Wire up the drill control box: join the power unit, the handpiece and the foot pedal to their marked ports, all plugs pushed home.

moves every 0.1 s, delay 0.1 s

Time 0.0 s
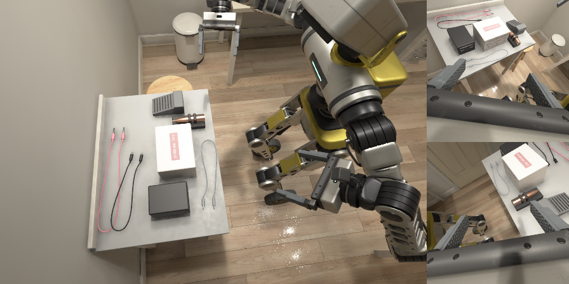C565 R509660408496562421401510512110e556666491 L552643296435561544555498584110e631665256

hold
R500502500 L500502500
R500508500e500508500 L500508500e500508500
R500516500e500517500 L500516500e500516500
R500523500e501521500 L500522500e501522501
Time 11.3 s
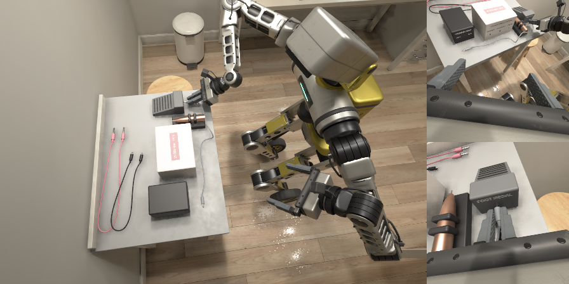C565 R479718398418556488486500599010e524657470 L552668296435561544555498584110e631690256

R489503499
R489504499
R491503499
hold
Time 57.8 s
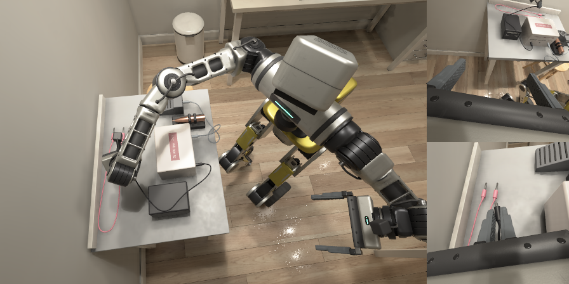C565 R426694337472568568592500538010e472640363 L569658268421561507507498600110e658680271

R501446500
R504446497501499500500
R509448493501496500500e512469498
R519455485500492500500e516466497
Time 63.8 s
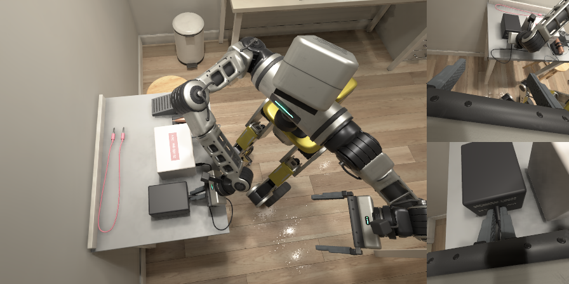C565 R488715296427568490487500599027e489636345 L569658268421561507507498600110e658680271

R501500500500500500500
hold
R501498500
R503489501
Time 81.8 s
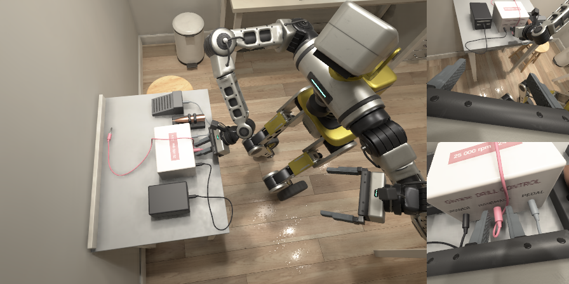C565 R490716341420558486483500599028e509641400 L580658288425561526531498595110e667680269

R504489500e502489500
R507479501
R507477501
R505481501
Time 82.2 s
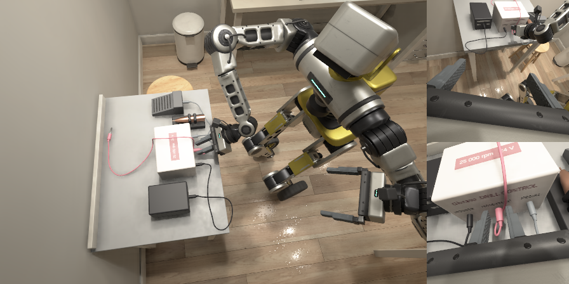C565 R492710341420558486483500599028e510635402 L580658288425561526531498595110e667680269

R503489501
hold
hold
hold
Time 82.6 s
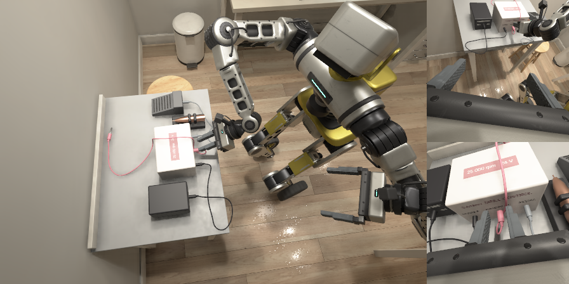C565 R493706342419558486483500599028e510634402 L580658288425561526531498595110e667680269

hold
hold
R500501499
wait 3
R500484501
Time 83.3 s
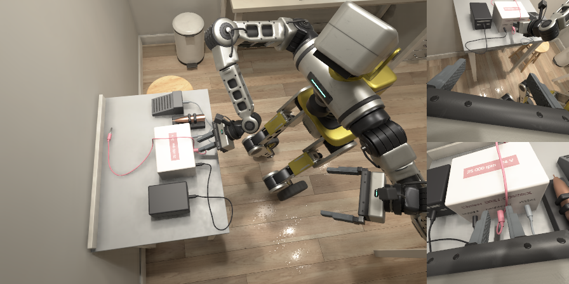C565 R493706341419558486483500599028e510634402 L580658288425561526531498595110e667680269

R498468502500501500500e503478511
R494458505499506499500e504475514
R491458509499511497500e504478515
R487470514498515495500e503485513
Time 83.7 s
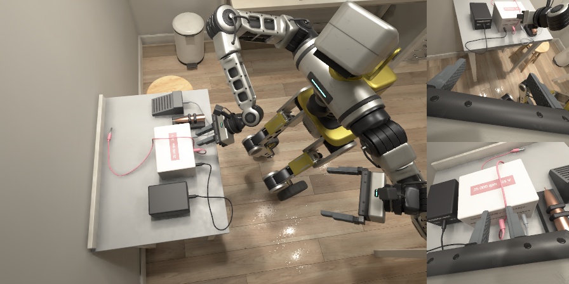C565 R491690344420559492492501600028e512624408 L580658288425561526531498595110e667680269

R484484516498517495500
R483495516497518495500
R484500515497518495500
R485501516496518496500
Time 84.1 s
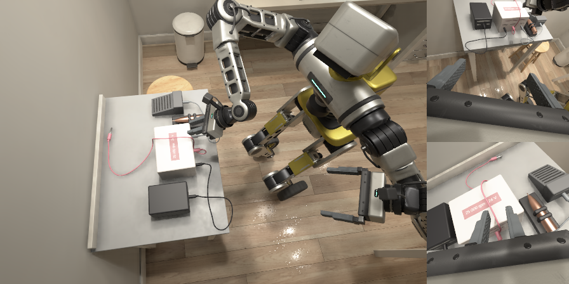C565 R484686350425566510518505598028e511624411 L580658288425561526531498595110e667680269

R485501516496518496500
R485501516496518496500
R485501515496518496500
R485501514495517497500
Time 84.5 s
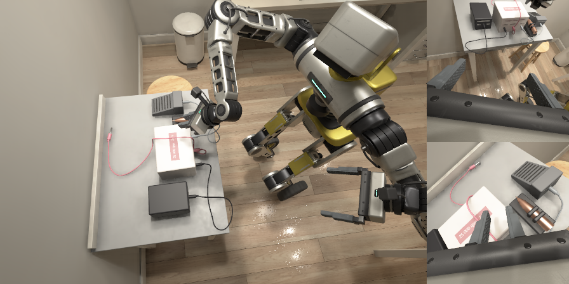C565 R477686357435571526545509589028e510627412 L580658288425561526531498595110e667680269

R486501514495515498500
R490501511496512498500
R493501507498509499500
hold
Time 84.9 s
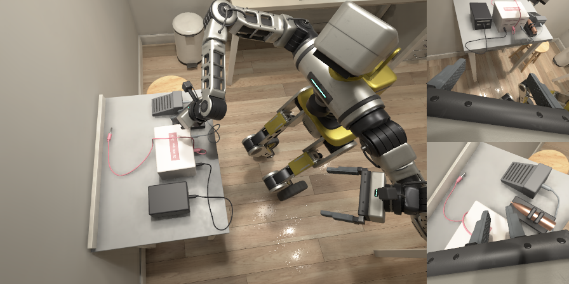C565 R472687362443575533561512578028e509629413 L580658288425561526531498595110e667680269

R499500501500501500500
hold
hold
hold
B507500500
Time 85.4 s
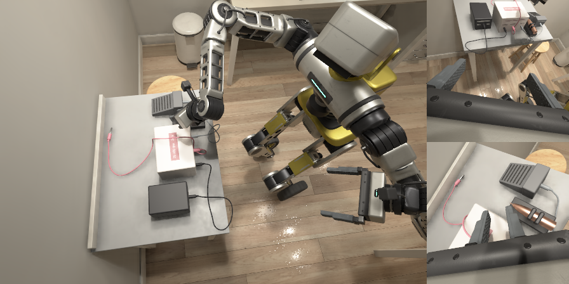C565 R472687362443575534562512577028e509629413 L580658288425561526531498595110e667680269

B520500500
B534500500
B546500500
B555500501
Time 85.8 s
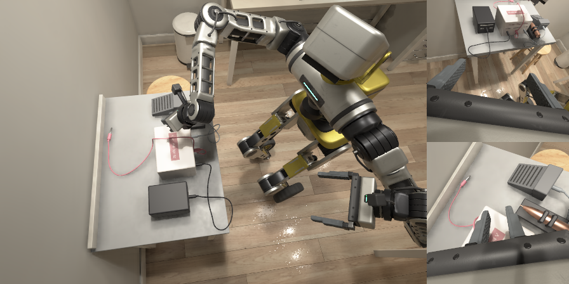C565 R460687357443575534562512578028e497629408 L568658283425561526531498595110e655680264

B559500501
B560500501
B558500500
B552500500
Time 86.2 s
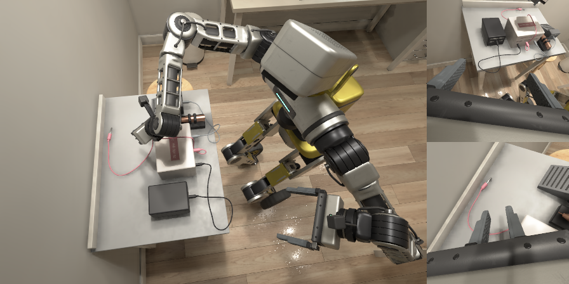C565 R436687345443575534562512578028e473629396 L544658271425561526531498595110e631680253

B542500500
B530500500
B516500500
hold
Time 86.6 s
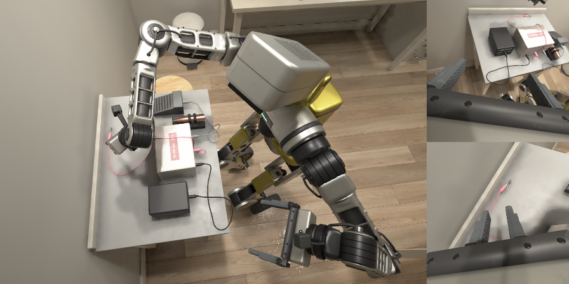C565 R423687339443575534562512578028e460629390 L531658265426562526531498595110e618680246

hold
R501499500
hold
hold
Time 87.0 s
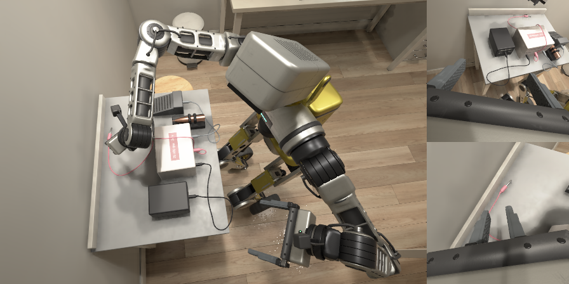C565 R424687339443575534562512578028e460629391 L532658265425561526531498595110e619680247

hold
R496500504499505499500
R492501509497510499500
R489501512495514499500
R487501513494516499500
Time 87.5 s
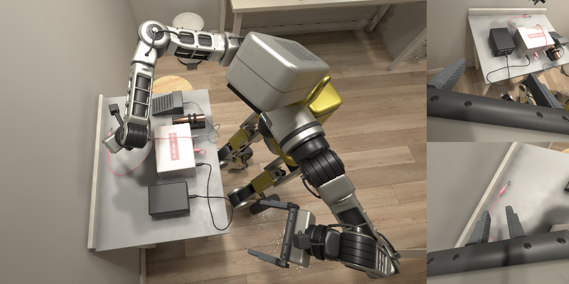C565 R421687341447577537569514571028e460630391 L532658265425561526531498595110e618680247

R485501514494517499500
R485501515495517499500
R485501514495517499500
R486501513494517500500
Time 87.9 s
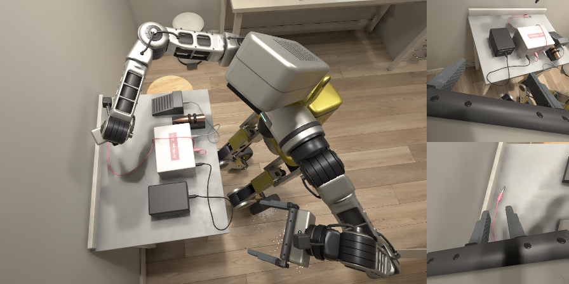C565 R415687348459581542585517549028e459632392 L532658265425561526531498595110e618680247

R486501514494517501500
R485503514494517501500
R485512513494517501500
R486522512495516502500
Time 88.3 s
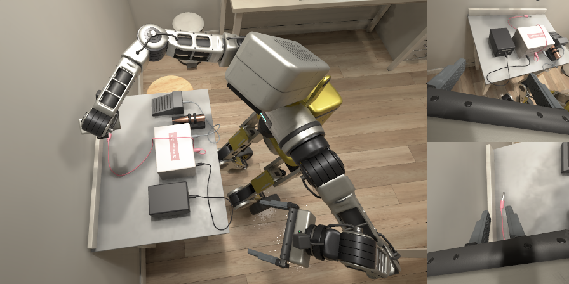C565 R408689353470585544595521523028e458636392 L532658265425561526531498595110e618680247

R489533510497513502500
R493539507498508502500
R496542503498504501500
R498541501
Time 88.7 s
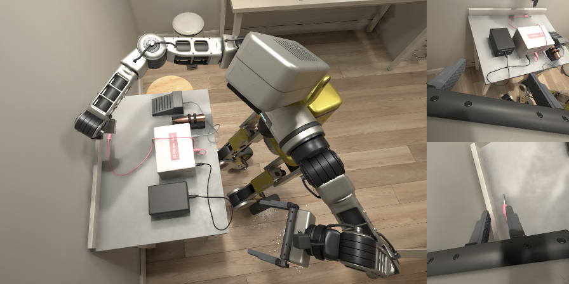C565 R404704357476586544597524506028e457645391 L532658265425561526531498595110e618680247

R500533500
R501523500
R501512500
R500504500500500500500
